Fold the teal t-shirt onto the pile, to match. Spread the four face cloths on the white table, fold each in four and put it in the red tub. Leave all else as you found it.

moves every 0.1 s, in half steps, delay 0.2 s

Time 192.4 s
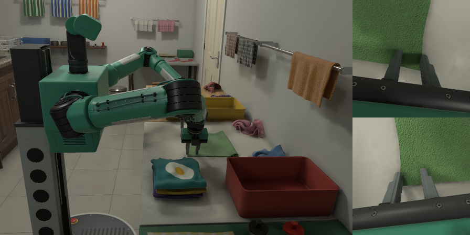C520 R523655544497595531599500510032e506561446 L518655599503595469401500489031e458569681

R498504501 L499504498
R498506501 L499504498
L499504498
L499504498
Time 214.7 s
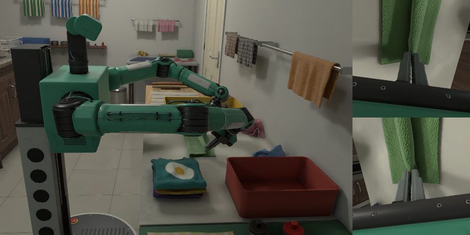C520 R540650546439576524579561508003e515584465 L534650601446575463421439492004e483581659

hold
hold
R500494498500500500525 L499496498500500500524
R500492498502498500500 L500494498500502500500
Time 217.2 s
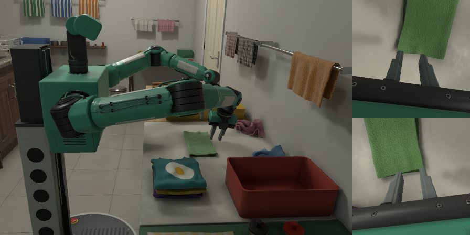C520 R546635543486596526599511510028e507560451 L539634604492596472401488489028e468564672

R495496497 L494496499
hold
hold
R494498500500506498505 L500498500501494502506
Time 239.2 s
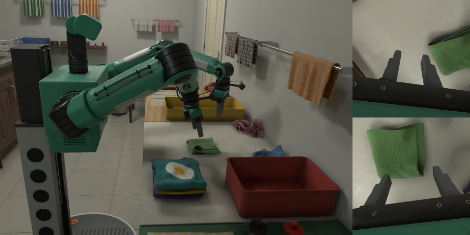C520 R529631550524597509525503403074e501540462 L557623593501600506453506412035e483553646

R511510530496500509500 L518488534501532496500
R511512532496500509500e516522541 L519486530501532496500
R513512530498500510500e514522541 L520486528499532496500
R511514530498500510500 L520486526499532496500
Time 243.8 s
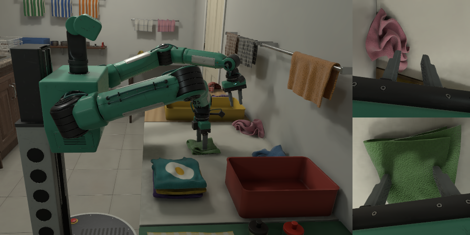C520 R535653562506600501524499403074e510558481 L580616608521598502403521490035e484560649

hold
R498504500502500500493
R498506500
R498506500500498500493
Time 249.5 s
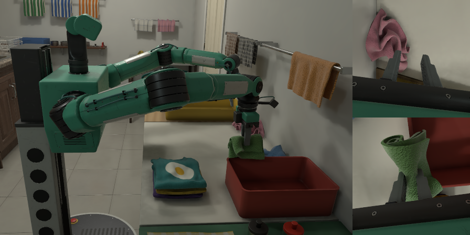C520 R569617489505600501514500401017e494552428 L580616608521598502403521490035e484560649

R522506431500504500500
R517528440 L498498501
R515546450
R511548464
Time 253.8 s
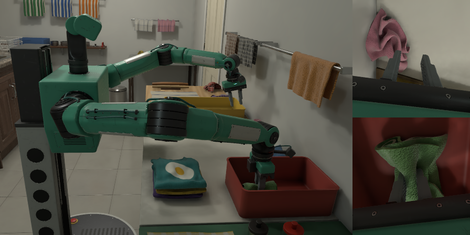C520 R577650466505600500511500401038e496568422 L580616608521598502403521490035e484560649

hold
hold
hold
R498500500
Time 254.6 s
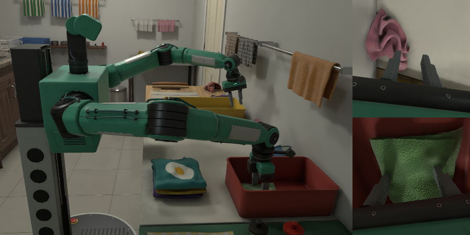C520 R577651466505600500510500401076e496568422 L580616608521598502403521490035e484560649

hold
R498500500
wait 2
R498486501
R498470501
R498452500
R496440499
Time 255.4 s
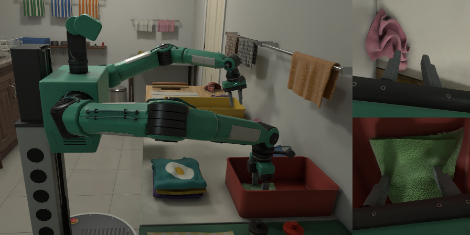C520 R577649466505600500510500401076e496568421 L580616608521598502403521490035e484560649

R498434501
R498438501
R498448500
R498462500
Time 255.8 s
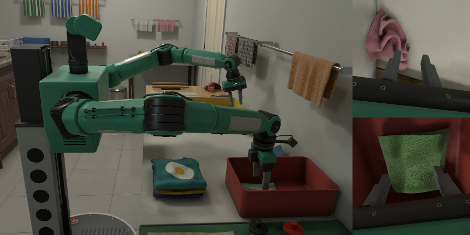C520 R577637466506600500510500401076e494563421 L580616608521598502403521490035e484560649

R498478501
hold
hold
hold
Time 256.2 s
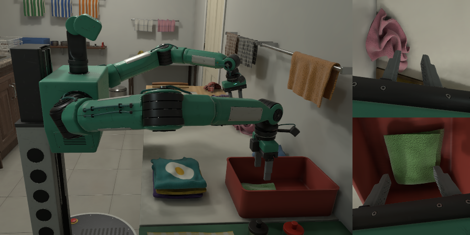C520 R577631466505600500510500401076e493561421 L580616608521598502403521490035e484560649

hold
R496488501500496500493 L497500505502506500504
R495478505500494500500 L497502514502514499500
R495466511500492498493 L495504519504520499500
R496458517499488498500e501482513 L496504526507526498500
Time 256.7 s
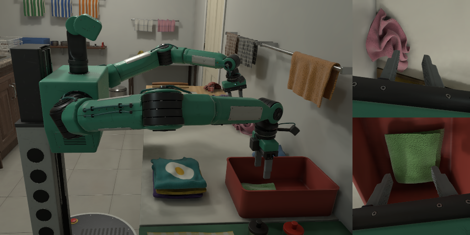C520 R576629466505600501513500401069e493560421 L580616609521598502402521495039e484560650

R495456521499486498493e502480515 L495506528507530498500
R494458523499486498500e501484513 L495508530507532498500
R494464525499486498493e505488514 L495508530509532498500
R495474530499486498500e506490516 L495508528509532498500
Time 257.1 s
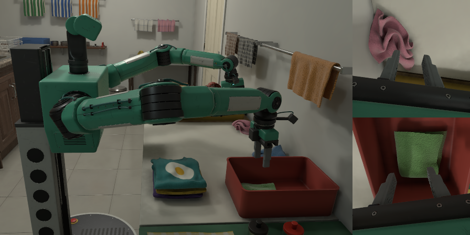C520 R576621470507600501522499402055e492556422 L579618614523597502404522516039e482562654

R495482534499480496492 L496510526509530498500
R494486538497472495500 L496512526509528498500
R495490544497468495500 L494512523507524498500
R495492550497466495500 L494512523506524500500
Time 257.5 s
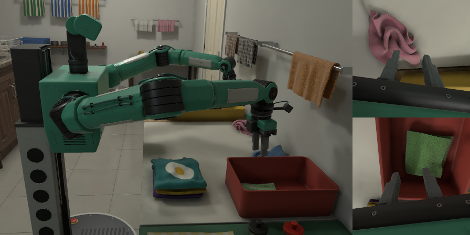C520 R575617477509600501536497407040e493554424 L579621620525597503410522539039e480563658

R496492555497466495500 L494512523506524500500e496506507
R498492557495468495500 L495514521507524498500
R497494561495468495500 L495514521507524498500
R498496564497466495500 L495514521507524498500
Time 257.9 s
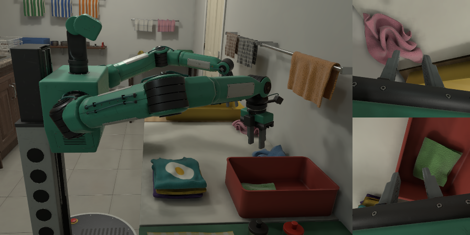C520 R575615489513599501558493419040e496554430 L578624625526596503419520555039e477564661

R498496564497466495500e521498540 L495514519509524498500
R499498560497466495500e520496542 L496514517509524498500
R500496558497466495500 L496512517507524498500
R500498556497468495500 L496510516507522498500
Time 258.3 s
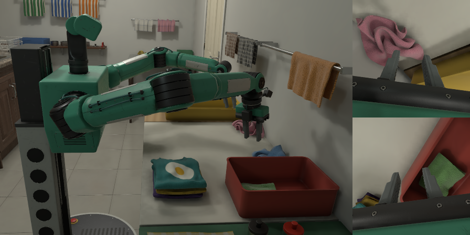C520 R575615502516599502576489436040e499552437 L577627629528596503431518570039e476567664

R503498554498468493500 L497510514507520498500
R505500553500466494500 L497512514507518498500
R507502553501466494500 L497512514507518498500
R507502553502466492500 L497510514507518498500
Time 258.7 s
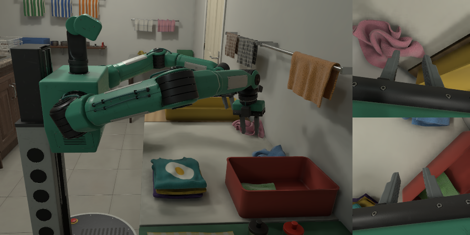C520 R576615514519598504589485457040e502553444 L577630633530595503443515581039e474568667

R509502552500466492500 L495510513507518498500
R510504550500468492500 L495510511506518500500
R511506552500468494500 L498510510506518500500
R514506551500468494500 L498508510505516497500
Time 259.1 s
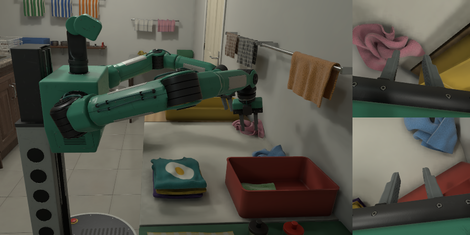C520 R579616526522597509596480481040e506556450 L576633636532595504455512588039e473570669

R514506549501468494500 L498508508505516497500
R512506542501470494500 L496508507507516498500
R510506534501476494500 L497504505504512499500
R506504524501484496500 L497502503502508499500
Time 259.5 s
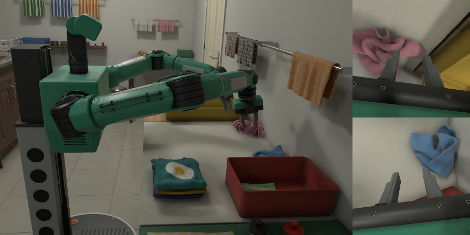C520 R582618536523596515597477503040e509560457 L576635638533594503466509594039e471571671

R503500511500492498500 L498500500502504499500
hold
hold
hold
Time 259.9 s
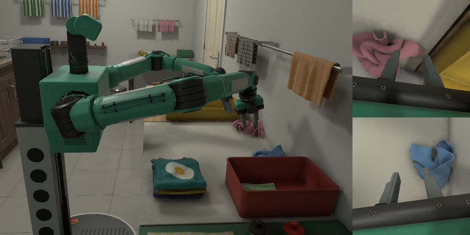C520 R583618540523596517596475511040e510561460 L576636638534594504470507595039e471572671

hold
hold
R497498497
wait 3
L507504504502500500493
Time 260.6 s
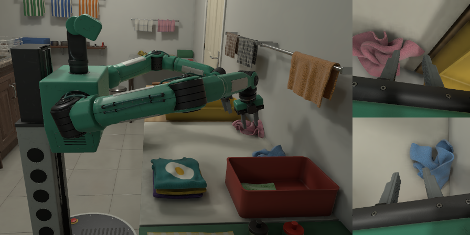C520 R583618540523596517596475511040e510561459 L576636638534594504470507595039e471572671

L518512511504500501500
R499500498 L527520515506500501495
L532526519506500501500
L533536517508498502500
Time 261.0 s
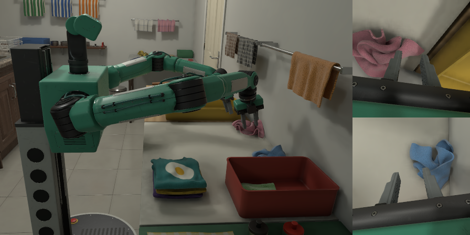C520 R583618539523596517596475511040e510561459 L580639640533594506470505595027e474573668

L529542516508498500500
L524544512
L518542509
L511536505
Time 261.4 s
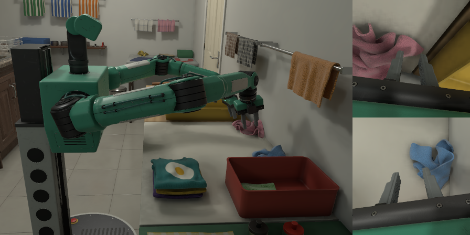C520 R583619539523596517596475511040e510561459 L586648644532594510469500595027e479578663

L506526501e515512483
L500512498e514508487
Le508506492
L496498499
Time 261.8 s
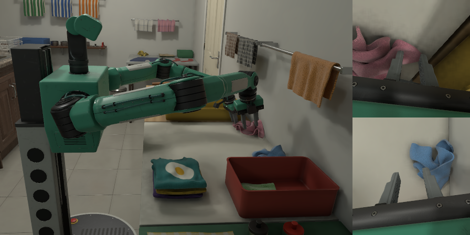C520 R583619539523596517596475511040e510561459 L588654645533594510469500595027e481581661

hold
L498498500
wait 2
L498500500
L500502500
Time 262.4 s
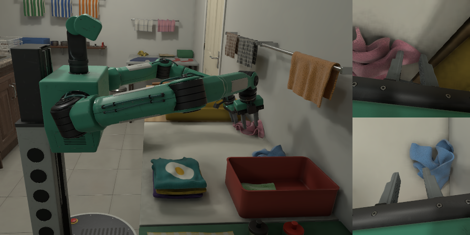C520 R583619539523596517596475511040e510561459 L588654645533594510469500595027e481581661

L500504498
hold
L498500500
hold
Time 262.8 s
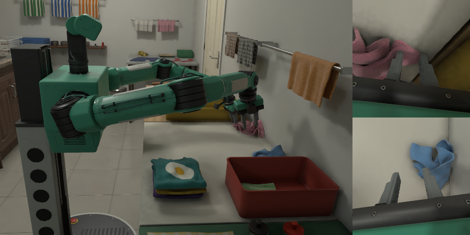C520 R583619539523596517596475511040e510561459 L589655645533594510469500595027e482582661

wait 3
L498500500
L500502500
L500502498
hold
hold
L498502500500500500493
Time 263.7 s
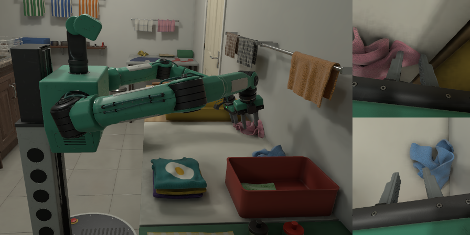C520 R583618539523596517596475511040e510561459 L589656645533594510469501595027e482582661

hold
L498502500502500500493
L498504500
L498504500500500500495
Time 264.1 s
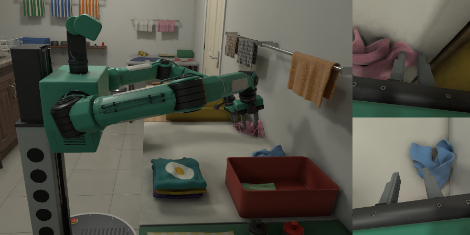C520 R583619539523596517596475511040e510561459 L589656645533594510469500595013e482582661

hold
L498504501500500502497
hold
L500506500502500500500
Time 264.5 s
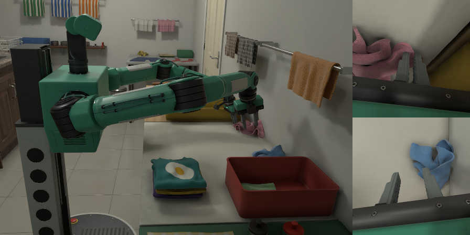C520 R583618539523596517596475511040e510561459 L589656645533594510469501595000e482583661

hold
L498504500
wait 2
L498506500
hold
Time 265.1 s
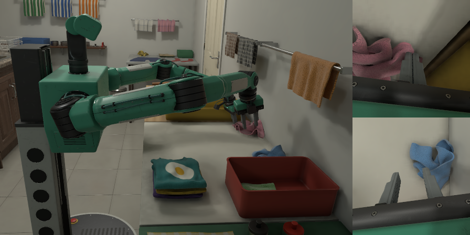C520 R583618539523596517596475511040e510561459 L589656645533594510469500595000e482583660

hold
L498504500
hold
L498506500
hold
hold
hold
hold
hold
L498504500
hold
L498506500
hold
hold
L498504500
hold
L498506500
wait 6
L498504500
hold
L498506500
hold
hold
hold
hold
L498504500
hold
L498506500
hold
hold
hold
hold
hold
L498504500
hold
L498506500
hold
hold
L496500499
L494492499
L494482499500498500500
L493472496
L491466494499500504500
L492468492498500510500
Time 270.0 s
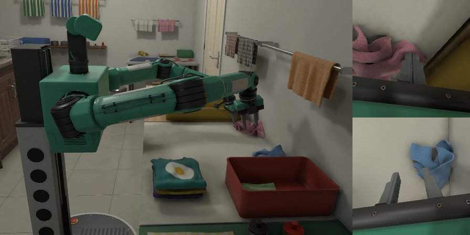C520 R583619540523596517596475511040e510561459 L589653645532594511469500595000e481581661

L494476490498500510500
L496482491498500508500
L497488495
hold
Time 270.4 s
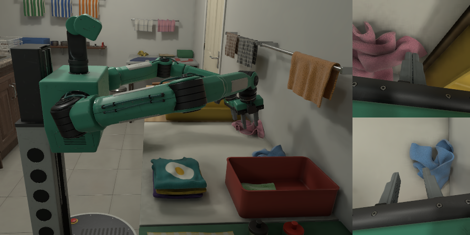C520 R583619539523596517596475511040e510561459 L588648643526596509469500595000e483579659

L498496500
hold
L499498498500500500536
hold
L496498499
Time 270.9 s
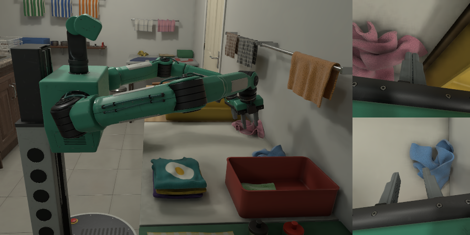C520 R583619539523596517596475511040e510561459 L588647643526596509469500595007e483579659

hold
hold
hold
L500502500500500500495
L502508500
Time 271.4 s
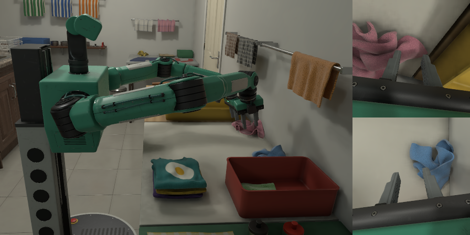C520 R583619539523596517596475511040e510561459 L587647643526596509469500595036e483579659

L502514500500500502500
L502518500
L504520501500500502500
L504520501500500502500
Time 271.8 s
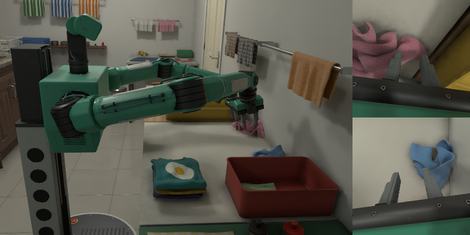C520 R583619539523596517596475511040e510561459 L588650644525596508469500595031e484581658

L502516500500500502500
L502512500500500502500
hold
hold
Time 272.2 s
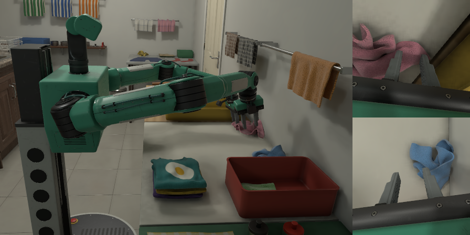C520 R583619539523596517596475511040e510561459 L589654644524597508469500595031e485584656

hold
L498502500
hold
L498502500
hold
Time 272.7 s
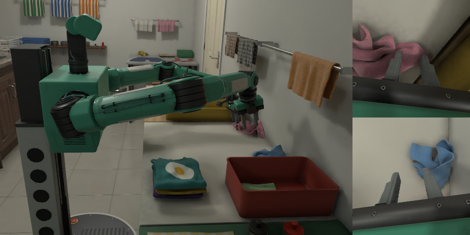C520 R583619539523596517596475511040e510561459 L590655644523597507469500595031e486584655

L498504500
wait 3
L498502500502500500493
hold
L498504500500500500493
L498504501500500500493
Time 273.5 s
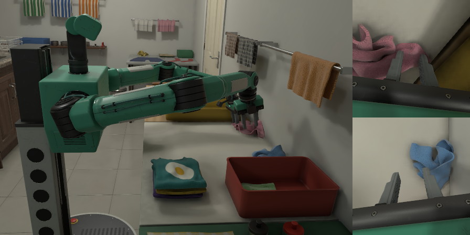C520 R583619539523596517596475511040e510561459 L590655644523597507469500595024e486584655

L498504501502500500493
L498504501502500500493
L498504501502500500495
L498504501502500500496
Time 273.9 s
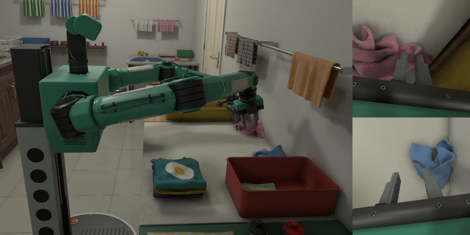C520 R583618539523596517596475511040e510561459 L590655644524597507469500595010e486584655

hold
L496504501500500500497
hold
hold
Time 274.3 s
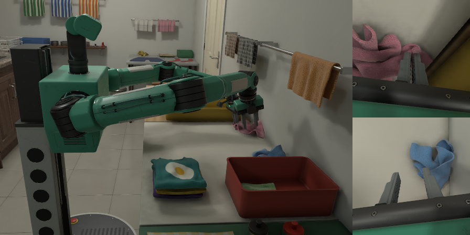C520 R583618539523596517596475511040e510561459 L590655644524597507469500595000e486584655

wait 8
L495502503498502501500
L495496503494504500500
L495492505490508499500
L495486503488510497500
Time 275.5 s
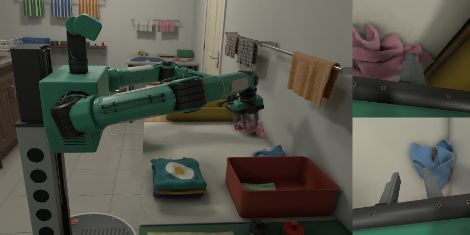C520 R583619539523596517596475511040e510561459 L590655644524597505470502595000e485584656

L495482503486510497500
L496480501486510497500
L495484503488508497500
L496486499492506498500
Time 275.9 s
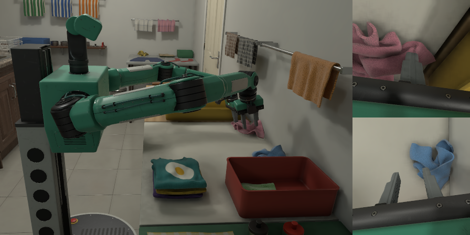C520 R583619540523596517596475511040e510561459 L589652645526597495476511597000e483585660

hold
L498494500498502500500
hold
L498498500
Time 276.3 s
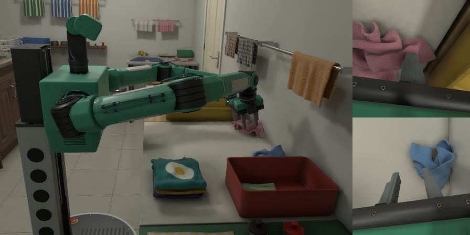C520 R583618539523596517596475511040e510561459 L589650645526596489480516597000e482586661

L496498499500500500528
hold
hold
L499496498
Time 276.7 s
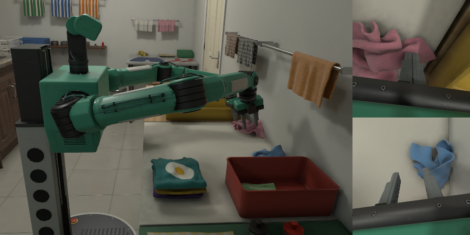C520 R583619539523596517596475511040e510561459 L589650645526596488481517597021e482586661

hold
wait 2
L498504501
L499510504
L501512504
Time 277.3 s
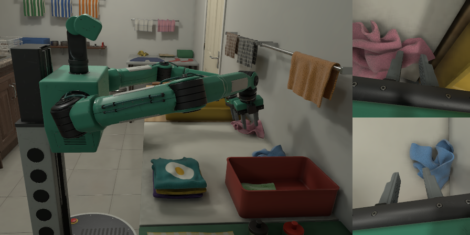C520 R583619539523596517596475511040e510561459 L589650645526596488481517597028e482586661

L501510504500500498500
L499512504
L499512504
hold
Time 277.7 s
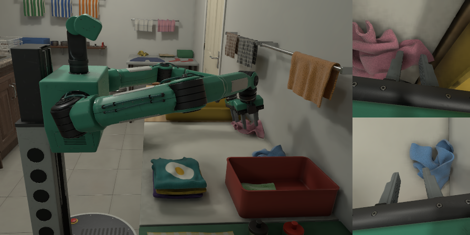C520 R583619539523596517596475511040e510561459 L590653647527596489481517597028e482588661

L498500500
hold
hold
L498500500
L499502498
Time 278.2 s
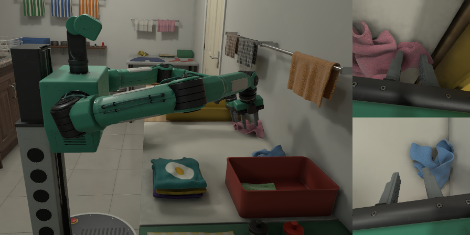C520 R583619539523596517596475511040e510561459 L590655647527596488481517597028e482588661

L499504498
hold
hold
L499504498
hold
